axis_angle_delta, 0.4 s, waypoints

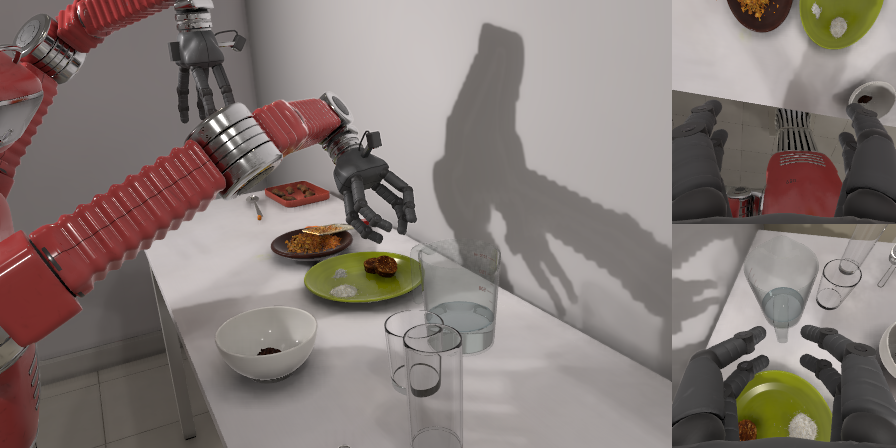R 692 -185 156, 4 -72 -69, -100 -6 0, 36, tips 18 -26 146, 18 26 146, -18 26 146, -18 -26 146. L 504 94 340, 0 0 -100, 0 -100 0, 126, tips 18 74 147, 18 -74 147, -18 -74 147, -18 74 147. Camera 127 -946 483, 49 81 -32, 84 -53 -8

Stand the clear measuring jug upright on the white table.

right position: 0.3 -1.4 -3.8; rotation: 0.05 -0.05 -1.00 0.5; gripper: 3.0; thumb: 0.0 0.2 0.0; index: 0.0 -0.3 -0.1; middle: 0.0 -0.2 -0.1; ring: 0.0 0.2 0.0
left position: 0.0 0.0 0.0
